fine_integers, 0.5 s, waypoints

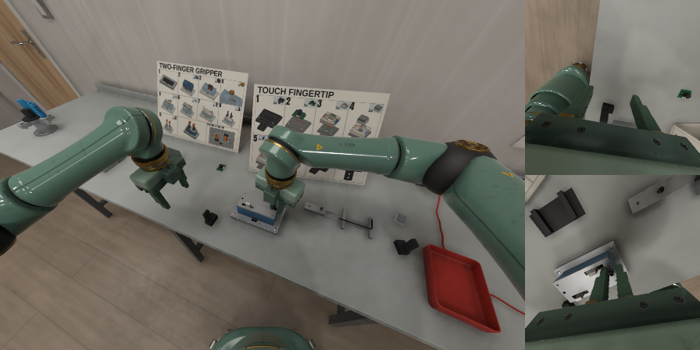R 439 -41 71, 0 -1 -100, -58 -82 1, 14. L 463 240 102, 0 0 -100, 92 -38 0, 66. Base. Head 0 48. Camera 174 0 502, 67 0 -75, 0 -100 0
43908,-4132,7135,29886,-9452,2,1388,46308,24045,10182,-26124,-17440,-24,6645,0,0,0,-14,8404

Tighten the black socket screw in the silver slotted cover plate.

43848,-4030,7215,30018,9000,-12,1388,46289,24059,10192,-26129,-17442,-24,6645,-4,16,5,1,8413
